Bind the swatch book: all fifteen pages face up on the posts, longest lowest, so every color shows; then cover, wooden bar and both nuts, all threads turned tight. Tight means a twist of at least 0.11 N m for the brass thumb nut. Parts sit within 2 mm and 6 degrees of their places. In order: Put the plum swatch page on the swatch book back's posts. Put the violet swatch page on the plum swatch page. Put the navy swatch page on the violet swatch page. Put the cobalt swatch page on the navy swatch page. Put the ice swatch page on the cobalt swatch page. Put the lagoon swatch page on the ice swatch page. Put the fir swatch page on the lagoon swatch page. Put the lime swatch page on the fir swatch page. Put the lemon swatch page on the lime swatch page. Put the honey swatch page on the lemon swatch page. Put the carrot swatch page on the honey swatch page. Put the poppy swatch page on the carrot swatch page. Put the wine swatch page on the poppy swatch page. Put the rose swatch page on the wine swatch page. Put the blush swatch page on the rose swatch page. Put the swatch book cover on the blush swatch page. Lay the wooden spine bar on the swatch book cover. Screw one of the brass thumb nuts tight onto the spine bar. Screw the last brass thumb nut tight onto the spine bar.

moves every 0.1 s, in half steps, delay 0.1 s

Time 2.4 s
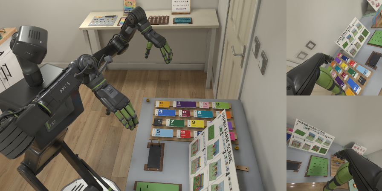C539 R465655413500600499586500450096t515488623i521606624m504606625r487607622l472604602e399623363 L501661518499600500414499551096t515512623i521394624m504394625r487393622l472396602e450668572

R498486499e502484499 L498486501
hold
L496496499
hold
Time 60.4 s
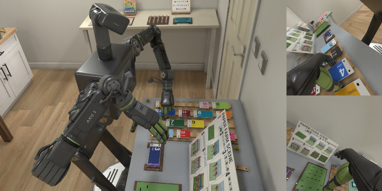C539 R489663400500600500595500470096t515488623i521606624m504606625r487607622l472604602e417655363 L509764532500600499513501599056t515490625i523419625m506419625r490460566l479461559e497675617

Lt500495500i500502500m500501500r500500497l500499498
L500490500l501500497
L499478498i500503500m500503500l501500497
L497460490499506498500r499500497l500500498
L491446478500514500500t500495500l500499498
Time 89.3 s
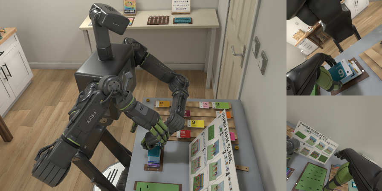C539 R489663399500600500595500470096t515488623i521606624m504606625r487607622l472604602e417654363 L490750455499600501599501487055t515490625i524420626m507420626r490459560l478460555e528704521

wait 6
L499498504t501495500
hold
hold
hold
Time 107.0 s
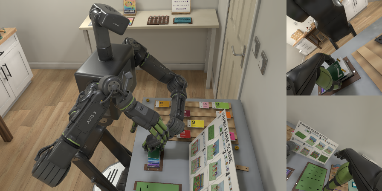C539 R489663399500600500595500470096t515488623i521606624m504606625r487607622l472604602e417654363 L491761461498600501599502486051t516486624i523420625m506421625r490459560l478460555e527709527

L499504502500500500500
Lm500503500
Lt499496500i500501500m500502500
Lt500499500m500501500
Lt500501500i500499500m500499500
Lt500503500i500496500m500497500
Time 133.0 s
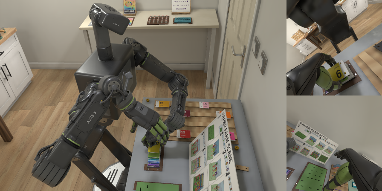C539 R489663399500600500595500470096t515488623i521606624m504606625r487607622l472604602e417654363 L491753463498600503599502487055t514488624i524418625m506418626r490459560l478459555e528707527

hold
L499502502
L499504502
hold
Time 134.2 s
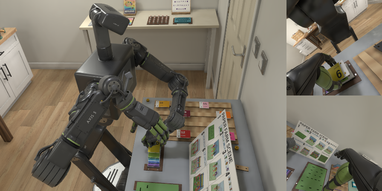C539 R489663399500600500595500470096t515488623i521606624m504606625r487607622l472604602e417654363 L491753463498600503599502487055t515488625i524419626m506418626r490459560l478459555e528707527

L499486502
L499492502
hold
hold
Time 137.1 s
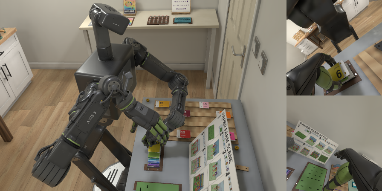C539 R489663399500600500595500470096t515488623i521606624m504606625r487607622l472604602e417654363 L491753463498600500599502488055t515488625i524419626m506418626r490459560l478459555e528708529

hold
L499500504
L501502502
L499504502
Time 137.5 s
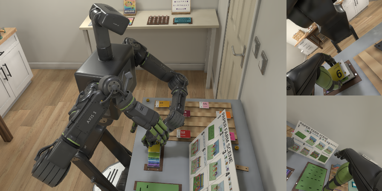C539 R489663399500600500595500470096t515488623i521606624m504606625r487607622l472604602e417654363 L491753463498600500599502488055t516488625i524418626m506418626r490459560l478459555e528708529

L499502502t500495500
hold
hold
L499504502
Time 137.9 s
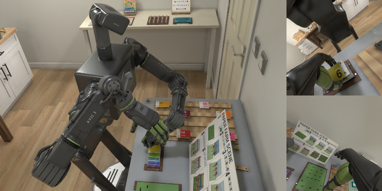C539 R489663399500600500595500470096t515488623i521606624m504606625r487607622l472604602e417654363 L491754463498600500599502488055t516488625i524418626m506418626r490459560l478459555e528708529

L499512502
L499522502
L499528502t499494499
L499524502
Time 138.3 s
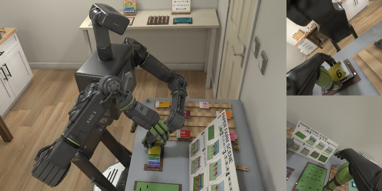C539 R489663399500600500595500470096t515488623i521606624m504606625r487607622l472604602e417654363 L491757463498600500599502487055t516488625i524418626m506418626r490459560l478459555e527709529

L499516502498500501500
hold
hold
hold
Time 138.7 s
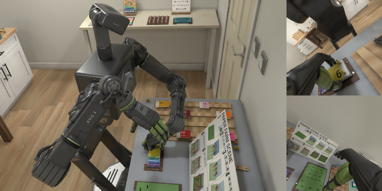C539 R489663399500600500595500470096t515488623i521606624m504606625r487607622l472604602e417654363 L491761463498600499599502488055t515488624i524418626m506418626r490459560l478459555e526711530

L501500502t500497500i500501500m500501500
Lt501500500i500501500m500501500
Lt500502500i500498500m500498500
L499498502t500504500i500496500m500496500
L499496502t500504500i500495500m500495500
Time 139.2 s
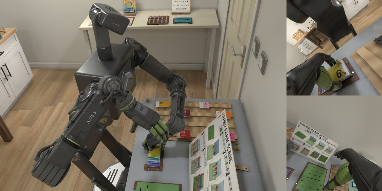C539 R489663399500600500595500470096t515488623i521606624m504606625r487607622l472604602e417654363 L491761463498600499599502488056t515489624i524418626m506417626r490459560l478459555e526711530

L499492502i500497500r500500501l500500501
L499486502t500502500m500499500r500500502l500501502
L499480502r500501504l501502503
L499464502r500501504l501501503
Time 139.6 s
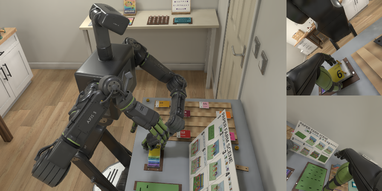C539 R489663399500600500595500470096t515488623i521606624m504606625r487607622l472604602e417654363 L491759463498600499599502487065t515493624i524413626m506413626r490459561l478460555e526710530

L499450504500498500500r500500502
L501446518500490500500r500500502l500500502e520480519
L505450538500482500500
L509466564500470500500
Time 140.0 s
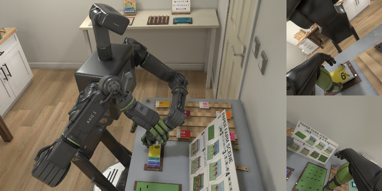C539 R489663399500600500595500470096t515488623i521606624m504606625r487607622l472604602e417654363 L491750464498600499600502491065t515493624i524413626m506413626r490460565l479461559e529707531

L511482584500460500500
L516492600500452500500
L517498604500450500500
L516500608500448500500
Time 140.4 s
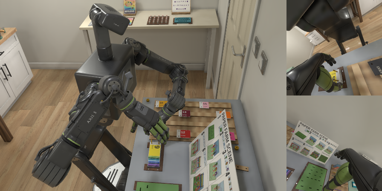C539 R489663399500600500595500470096t515488623i521606624m504606625r487607622l472604602e417654363 L494745481498600499598502519065t515493624i524413626m506413626r490460566l479461559e530706555

L516500606500448500500
L516500608501448502500
L516500608501448502500
L516500608502448499500
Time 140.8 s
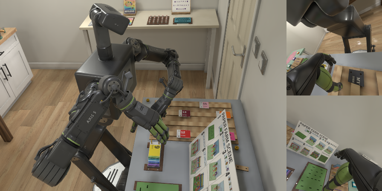C539 R489663399500600500595500470096t515488623i521606624m504606625r487607622l472604602e417655363 L498745504498600498583502556065t515493624i524413626m506413626r490460566l479461559e519699590

L516500608502448499500
L516500608500448500500
L518504605500450500500
L517516604500450500500
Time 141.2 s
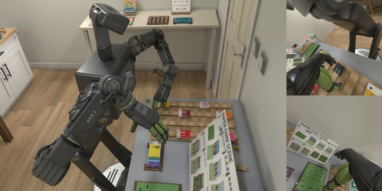C539 R489663400500600500595500470096t515488623i521606624m504606625r487607622l472604602e417655363 L502746527499600498555502584065t515493624i524413626m506413626r490460566l479461559e500676615

L517532595500454500500
L516544581500460500500
L512548561500470500500
L507538538502482499500
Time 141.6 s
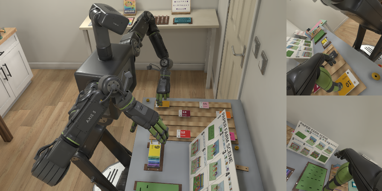C539 R489663400500600500595500470096t515488623i521606624m504606625r487607622l472604602e417655363 L505752547499600498523502597065t515493624i524413626m506413626r490460566l479461559e489655621

L503524518502492499500
L500510506
L499502502
hold
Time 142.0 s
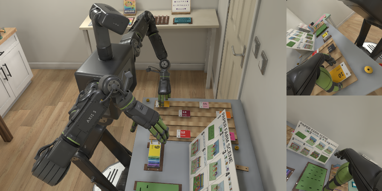C539 R489663400500600500595500470096t515488623i521606624m504606625r487607622l472604602e417655363 L506758553500600498514502599065t515493624i524413626m506413626r490460566l479461559e489655621

hold
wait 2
L501498498
L503498495
hold
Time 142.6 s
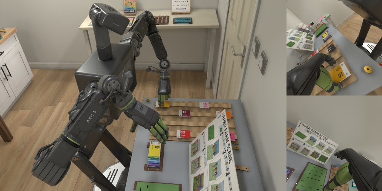C539 R489663400500600500595500470096t515488623i521606624m504606625r487607622l472604602e417655363 L506758553500600499514501599065t515493624i524413626m506413626r490460566l479461559e489655621

hold
hold
L499510498500494500500
L501522498500490500500
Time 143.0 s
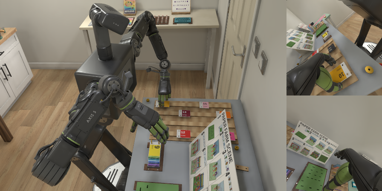C539 R489663400500600500595500470096t515488623i521606624m504606625r487607622l472604602e417655363 L507758552500600499514501599065t515493624i524413626m506413626r490460566l479461559e489655621

L499524498
L500520500
L500514500
L500506500
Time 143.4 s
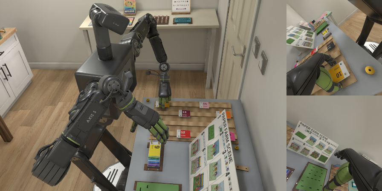C539 R489663400500600500595500470096t515488623i521606624m504606625r487607622l472604602e417655363 L507763552499600499510502599065t515493624i524413626m506413626r490460566l479461559e490659621

hold
L500500500
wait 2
Lt500495500i500504500m500505500
L500498500
Li500504500m500505500
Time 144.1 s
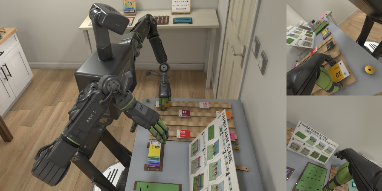C539 R489663400500600500595500470096t515488623i521606624m504606625r487607622l472604602e417655363 L507764552500600499510501599064t515493624i524414626m506414626r490460566l479461559e491660621

Lt500495500i500504500m500504500
Li500501500m500502500
Lt501495500i500501500m500502499r500500498l500499498
L500494500t501494500i500502500m500503499r500500497l501500497
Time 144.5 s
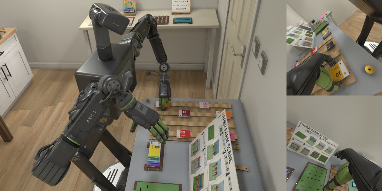C539 R489663400500600500595500470096t515488623i521606624m504606625r487607622l472604602e417655363 L507764552500600499510501599056t515489624i524418626m506418626r490460566l479461559e491660621

L500486500l501500497
L498472494500502500500t500495500r500500497l500500498
L497454482500508500500l500499498
L493440462500518500500
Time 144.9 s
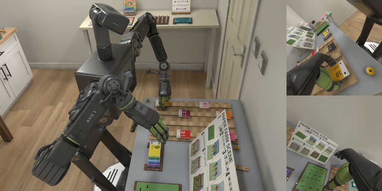C539 R489663400500600500595500470096t515488623i521606624m504606625r487607622l472604602e417655363 L507759551500600499511502599055t515488625i524418626m506419625r491460562l479461556e490657621

L490436440500528500500r499499498
L486446421500538500500
L484462407500546500500
L483478398500550500500e567624461
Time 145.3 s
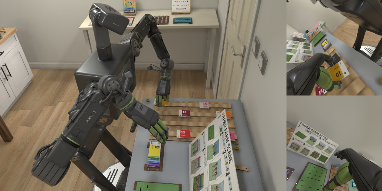C539 R489663400500600500595500470096t515488623i521606624m504606625r487607622l472604602e417655363 L504747537500600498535502594055t515488625i524418626m506419625r490459560l479460555e492660620

L482490395500552500500
L482498393500552500500
L481500391500552500500
L479498389502552499500
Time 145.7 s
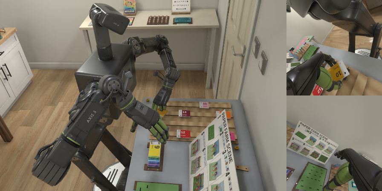C539 R489663400500600500595500470096t515488623i521606624m504606625r487607622l472604602e417654363 L500746514499600498568502573055t515488625i524418626m506419625r490459560l479460555e508688607

L479496391500552500500
L479496391500554500500
L477498390500554500500
L477500392500554500500
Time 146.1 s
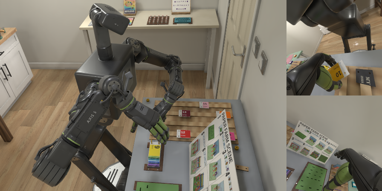C539 R489663399500600500595500470096t515488623i521606624m504606625r487607622l472604602e417654363 L496746490499600500592501540055t515488625i524418626m506419625r490459560l479460555e525705575

L478504394498552501500
L477508398498550501500
L481512410500544500500
L485512431500536500500
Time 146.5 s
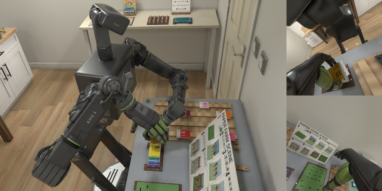C539 R489663399500600500595500470096t515488623i521606624m504606625r487607622l472604602e417654363 L492747467499600500600501503055t515488625i524418626m506419625r490459560l479460555e530708540

L489512457498524501500t499495500r500499499l500500499
L494508479498512501500
L498502494
hold
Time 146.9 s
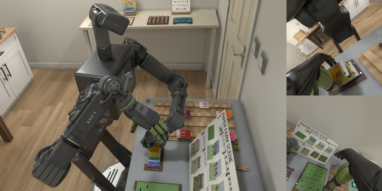C539 R489663399500600500595500470096t515488623i521606624m504606625r487607622l472604602e417654363 L490750458498600501599502487055t514488625i524418626m506419625r490459559l478460554e527707524

hold
hold
hold
hold
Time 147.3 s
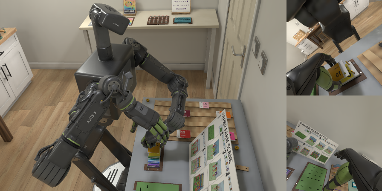C539 R489663399500600500595500470096t515488623i521606624m504606625r487607622l472604602e417654363 L490750458498600500599502487055t514488625i524418626m506419625r490459559l478460554e527707524

hold
L497498505
hold
hold
hold
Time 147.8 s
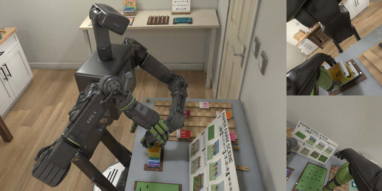C539 R489663399500600500595500470096t515488623i521606624m504606625r487607622l472604602e417654363 L490750458498600500599502487055t514488625i524418626m506419625r490459559l478460554e527707524

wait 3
L501502516502500499500
L504504526
L504506526502500499500
L501506518
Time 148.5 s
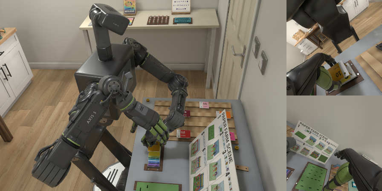C539 R489663399500600500595500470096t515488623i521606624m504606625r487607622l472604602e417654363 L491751461498600501599502487055t514488625i524418626m506419625r490459559l478460554e528708526

L499506511502500499500t501495499m500503500
L499504504
L499504502
hold
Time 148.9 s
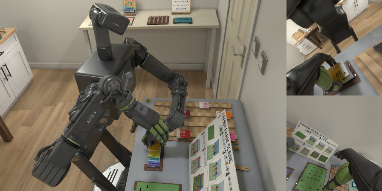C539 R489663399500600500595500470096t515488623i521606624m504606625r487607622l472604602e417654363 L491752463499600503599502487055t515488624i524418626m506419626r490459559l478460554e528708528

L499500502
L500500500
L498500501
L496500501
